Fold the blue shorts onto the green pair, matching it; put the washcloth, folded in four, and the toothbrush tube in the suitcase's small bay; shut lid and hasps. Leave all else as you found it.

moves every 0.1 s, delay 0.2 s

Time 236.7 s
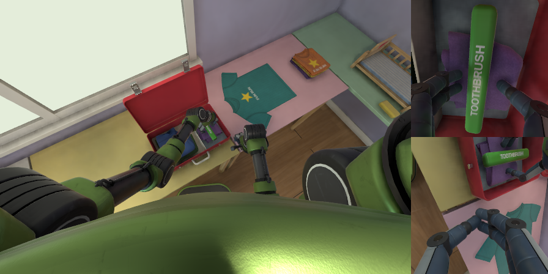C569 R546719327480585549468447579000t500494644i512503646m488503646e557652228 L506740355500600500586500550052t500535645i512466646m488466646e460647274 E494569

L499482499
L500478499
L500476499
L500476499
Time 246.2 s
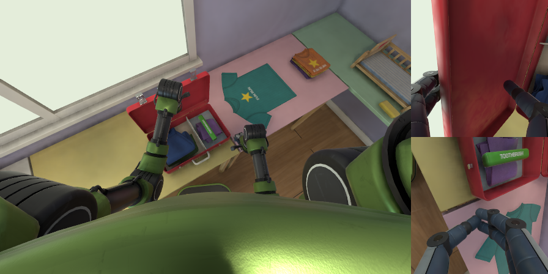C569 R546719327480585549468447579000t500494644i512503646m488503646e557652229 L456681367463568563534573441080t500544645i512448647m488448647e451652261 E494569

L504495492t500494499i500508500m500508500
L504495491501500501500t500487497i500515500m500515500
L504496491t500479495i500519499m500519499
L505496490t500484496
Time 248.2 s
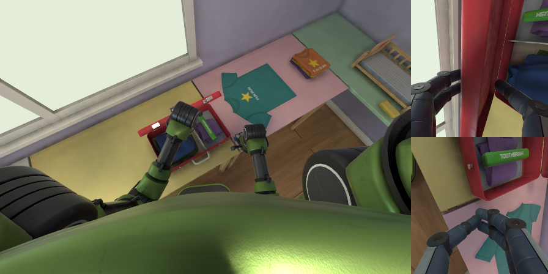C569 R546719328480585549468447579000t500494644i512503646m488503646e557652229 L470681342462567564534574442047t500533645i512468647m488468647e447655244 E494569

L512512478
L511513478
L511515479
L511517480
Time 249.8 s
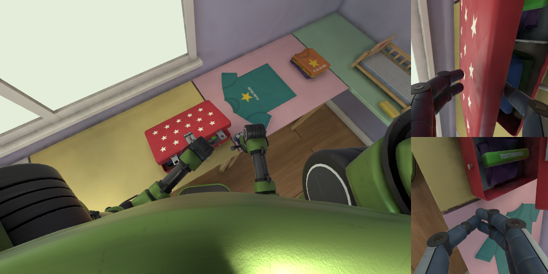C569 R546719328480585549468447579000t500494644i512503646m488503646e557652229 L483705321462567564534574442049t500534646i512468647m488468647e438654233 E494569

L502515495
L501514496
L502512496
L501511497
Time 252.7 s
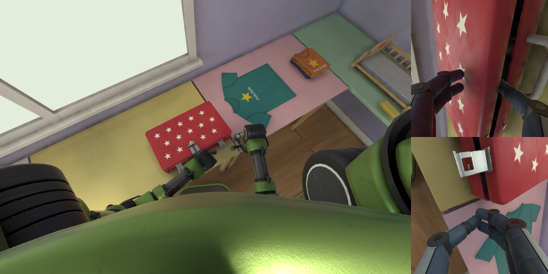C569 R546719328480585549468447579000t500494644i512503646m488503646e557652229 L486724315462567564534574442047t500533645i512468647m488468647e438654234 E494569

L504504491
L504503491t500502500
L504501492t500502500
L504500492
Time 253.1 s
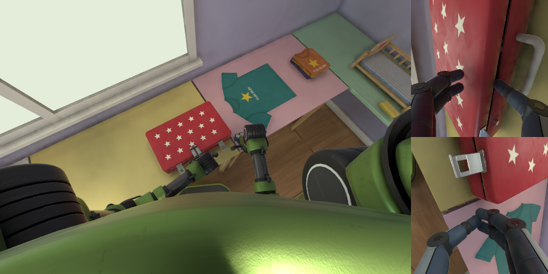C569 R546719328480585549468447579000t500494644i512503646m488503646e557652229 L488726311462567564534574442046t500531645i512468647m488468647e438654234 E494569

L504499493
L503498494
L502498495
L501498496
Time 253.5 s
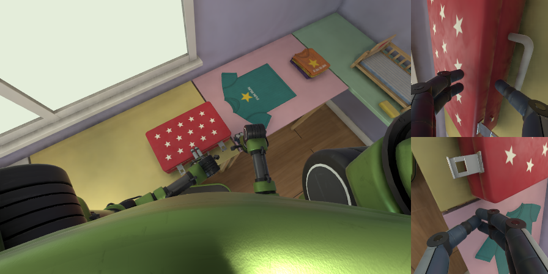C569 R546719328480585549468447579000t500494644i512503646m488503646e557652229 L490726308462567564534574442047t500533645i512468647m488468647e437654235 E494569

L501497497
L501497497
hold
hold
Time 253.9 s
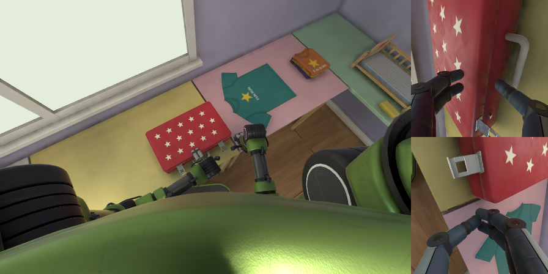C569 R546719328480585549468447579000t500494644i512503646m488503646e557652229 L491725307462567564534574442047t500533645i512468647m488468647e437654235 E494569

hold
R498500498 L499497498t500496500i500504500m500504500
R497500498501499501500 L498495496t500495500i500505500m500505500
R495500497 L497492495499500499500i500505500m500505500
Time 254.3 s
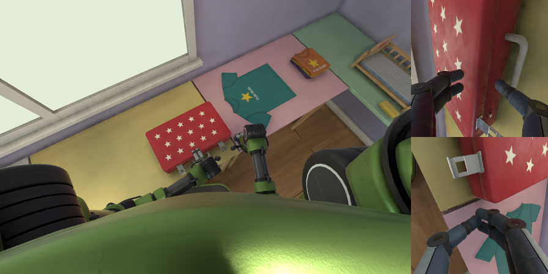C569 R546719328480585549468447579000t500494644i512503646m488503646e557652229 L491725307462567564534574442047t500533645i512468647m488468647e437654235 E494569

R494499497 L496490493t500495500i500505500m500505500
R492499497501499500500 L495488492498500498500t500495500i500505500m500505500
R491499496501498500500 L494487490497500498500t500495500i500505500m500505500
R489500496501497501500 L491488489497500498500t500495500i500505500m500505500
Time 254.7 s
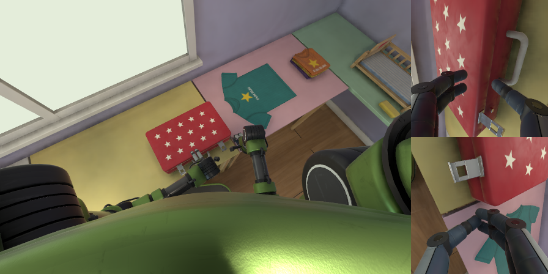C569 R544719327479584549467446578000t500494644i512503646m488503646e558652228 L490722305463568563534573441035t500527645i512474647m488474647e435654233 E494569

R487499495501497501500 L489489488497500499500t500495500i500505500m500505500
R486499495502497501500 L486493486497500499500t500495500i500505500m500505500
R485499494502497501500 L485496485496500498500t500495500i500505500m500505500
R484500494502496501500 L483499485496500498500t500495500i500505500m500505500
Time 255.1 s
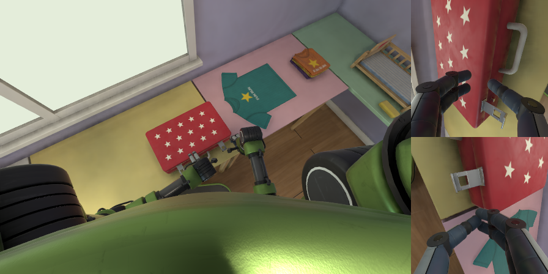C569 R540719326477584550465445576000t500494644i512503646m488503646e559651227 L487718301465571561536570438024t500521645i512480647m488480647e431653230 E494569

R484500494501496501500 L482499485497500498500t500495500i500505500m500505500
R485500495501496501500 L481500485497500498500t500495500i500505500m500505500
R486500495501497501500 L481500486497500498500t500495500i500505500m500505500
R488500495502497501500 L482501488497500498500t500495500i500505500m500505500
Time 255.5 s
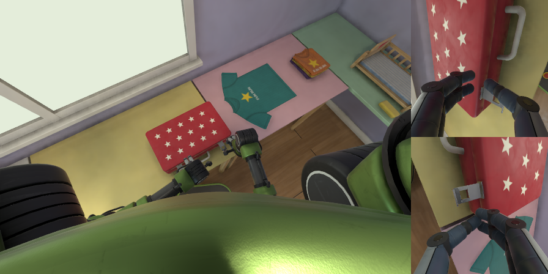C569 R534719324474582550462443573000t500494644i512503646m488503646e561651226 L481718296467575557538566435012t500515645i512486647m488486647e425651226 E494569

R489500496 L483501489498500499500t500495500i500505500m500505500
R491499497501498500500 L486501491498500499500t500495500i500505500m500505500
R493499497501498500500 L488500493t500496500i500505500m500505500
R495500498 L490500494499500499500t500497499i500503499m500503499
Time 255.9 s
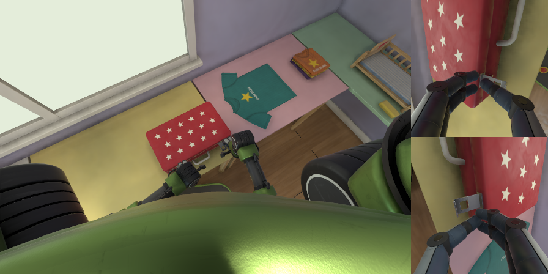C569 R530719322472581551461442571000t500494644i512503646m488503646e564651225 L474718291468577555539563433000t500509645i512491647m488491647e420649220 E494569

R496500498 L492500495499500500500t500490495i500508496m500508496
R497500499500499501500 L495501497499500500500t500483490i500514493m500513493
Lt500482490i500514493m500514493
L499500499t500490496i500508497m500508497
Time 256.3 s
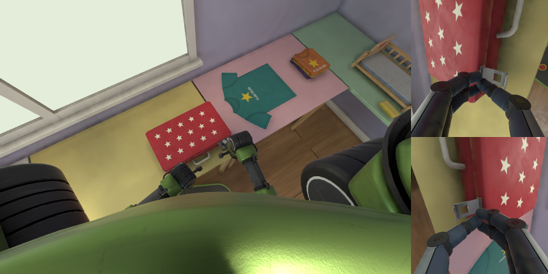C569 R528719322471581551460441570000t500494644i512503646m488503646e565651225 L471718289469579553539562432000t500504644i512496645m488496645e418647216 E494569

Lt500498499i500503499m500503499
Lt500502501i500499501m500499501
hold
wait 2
R499500500
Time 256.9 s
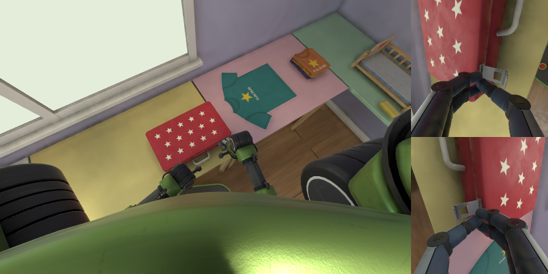C569 R528719322470581551459441570000t500494644i512503646m488503646e565651225 L470718289469579553539562432000t500504644i512496646m488496646e417647216 E494569

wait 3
R500501500 L500501500
R499502500 L500502500
R499502500 L500503500t500499500i500501499m500501499
R499502500 L500503500
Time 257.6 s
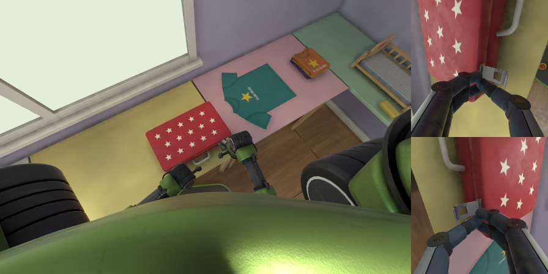C569 R527719322470581551459441570000t500494644i512503646m488503646e565651226 L470719289469579553539562432000t500504644i512496646m488496646e417647216 E494569

R499503500 L500503500
R499504500 L500504501m500501500
R498505500 L500505500i500501500
R498505500 L499506500
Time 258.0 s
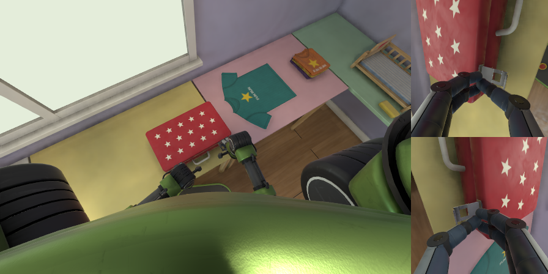C569 R527720322470581551459441570000t500494644i512503646m488503646e565651226 L470720289469579553539562432000t500504644i512496646m488496646e418647216 E494569

R498506500 L499506500
R499507500 L499507500
R499508500 L500508500
R499508499 L500509500
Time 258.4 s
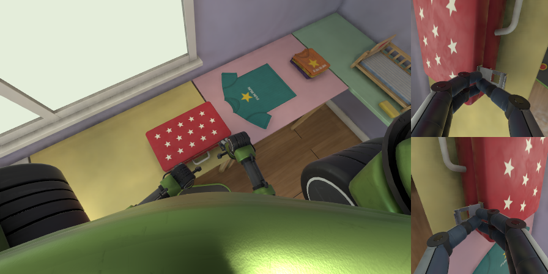C569 R526722322470581551459441570000t500494644i512503646m488503646e565651227 L470722290469579553539562432000t500504644i512495646m488495646e418647216 E494569

R500509499 L500510500
R500509499 L500510499
R501510499 L500510499
R501511498 L501510498
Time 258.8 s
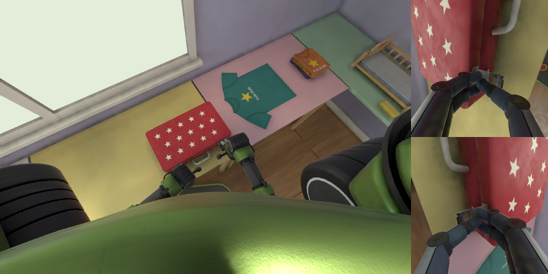C569 R526725322470581551459441570000t500494644i512503646m488503646e565651227 L470725290469579553539562432000t500504644i512496646m488495646e419647216 E494569

R501511498 L502510498
R501510497 L502511497
R501510498 L502511497
R501510498 L501510498
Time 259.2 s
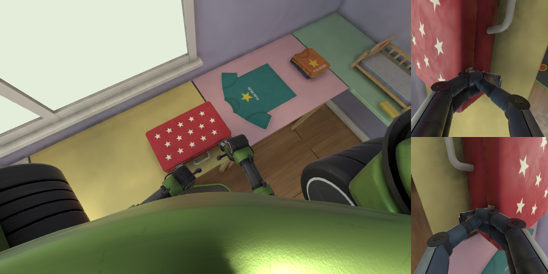C569 R526729322470581551459441570000t500494644i512503646m488503646e564651228 L470729289469579553539562432000t500504644i512495646m488495646e419648217 E494569

R501510499 L500510499
R500509500 L500509500
R499508502 L499509501
R498507502 L499507502
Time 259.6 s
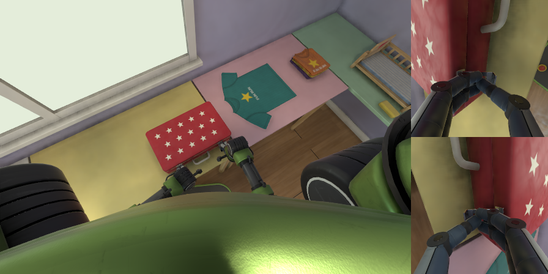C569 R526733321470581551459441570000t500494644i512503646m488503646e564651228 L471733289469579553539562432000t500504644i512495646m488495646e420648218 E494569

R498506503 L498507502
R498506503 L498506502
R498504503t500501500 L498504503
R498503503 L498503503
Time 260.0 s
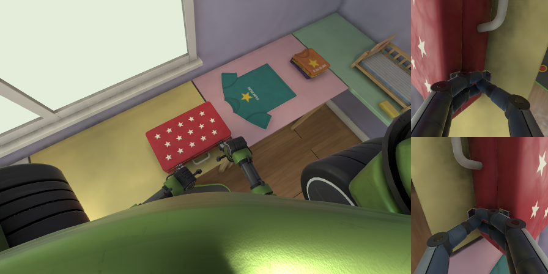C569 R526735322470581551459441570000t500494644i512503646m488503646e564652230 L470735289469579553539562432000t500504644i512496646m488496646e421649219 E494569

R499502502 L498503503
R499502503 L498502503
R499502503 L498502503
R498501503
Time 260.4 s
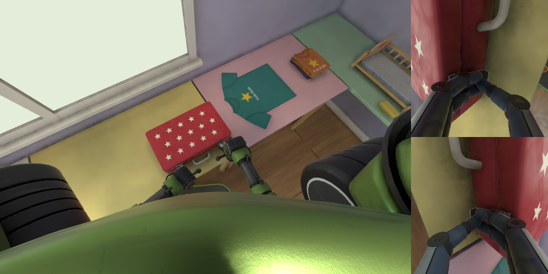C569 R525737323470581551459441570000t500494644i512503646m488503646e563652231 L469737290469579553539562432000t500504644i512496646m488496646e422649219 E494569

L499501502
hold
Ri500499500
hold
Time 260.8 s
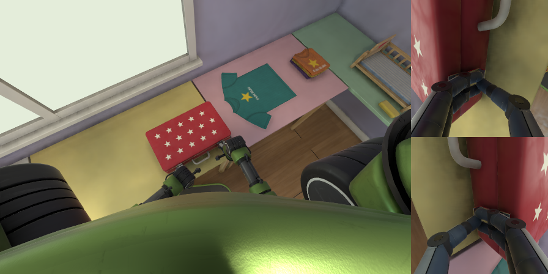C569 R525737324470581551460441570000t500494645i512502646m488502646e563652232 L469737291469579553539562432000t500504645i512496646m488496646e422649219 E494569

hold
L499500502
R500501500i500499499 L499500503
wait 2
R499500501 L501500500
R499500502 L502500498
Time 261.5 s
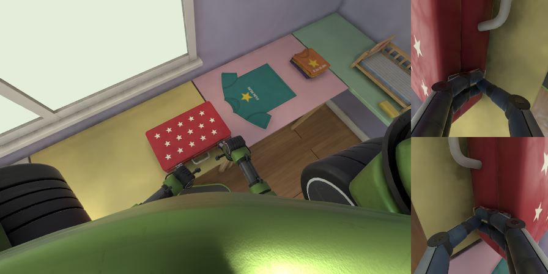C569 R525737324470581551460441570000t500494645i512502646m488502646e563652232 L469737291469579553539562432000t500504645i512496646m488497646e423649218 E494569

L503500496
L504499494
R501500499 L504499493
R502500496 L505498492
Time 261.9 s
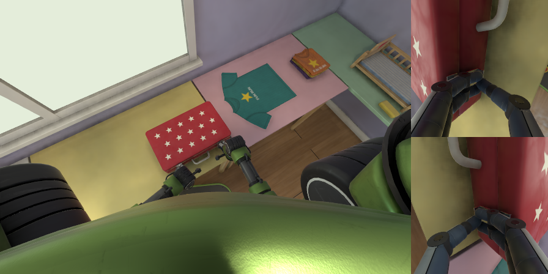C569 R525737324470581551459441570000t500494645i512502646m488502646e563652232 L469737291469579553539562432000t500504645i512496646m488496646e422649219 E494569

R504499493 L505495491
R506497489 L505493490
R507493487 L505491490
R508490486 L505490491
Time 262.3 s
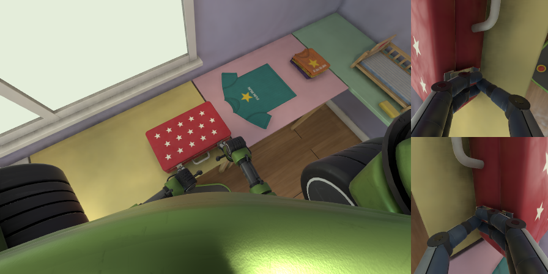C569 R526737323470581551459441570000t500494645i512502646m488503646e563652231 L471736288469579553539562432000t500504645i512496646m488496646e420649220 E494569

R507486488 L504489493
R506485490 L503489495
R503489494
hold
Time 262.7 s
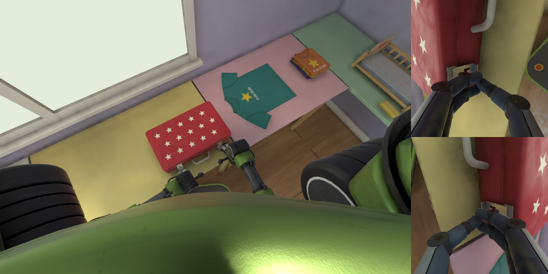C569 R528733318470581551459441570000t500494645i512502646m488503646e565651226 L473733285469579553539562432000t500504645i512496646m488496646e417648221 E494569

L500499500
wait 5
L501500500
hold
hold
hold
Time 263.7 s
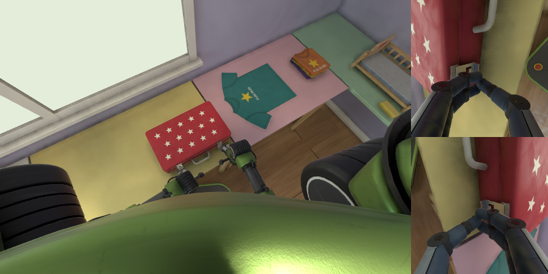C569 R529731317470581551459441570000t500494645i512502646m488503646e565650224 L473731284469579553539562432000t500504645i512496646m488496646e417648221 E494569

R500498500i500500499 L500498500
R500496499t500489502i500512502m500511502 L500497500t500511502i500489502m500489502
R501495499500500499500t500472504i500529504m500533504 L501495499499500499500t500531503i500474503m500474503
R501495499t500459502i500542502m500545501 L501495499t500543502i500460502m500460502
R500494499499500499500 L501494499t500534500i500460499m500460499
